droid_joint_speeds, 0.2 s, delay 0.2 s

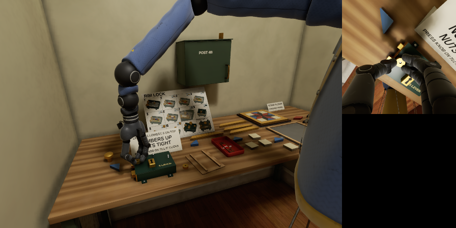R joints 105 3 -130 98 -49 9 -93, 707 90 66, 0 0 -100, 10 -99 0, 10, tips 0 -16 175, 15 16 177, -15 17 177. Torso joints 723. Base. Camera 160 427 484, 66 -68 -34, -73 -68 -5

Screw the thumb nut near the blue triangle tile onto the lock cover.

[-0.14, 0.10, 0.23, -0.03, -0.26, -0.11, 1.82, 1.00, 0.000, 0.000, 0.000, 0.000, 0.000, 0.000, 0.000, 0.000, 0.000, -0.004, 0.000, 0.000, 0.00]
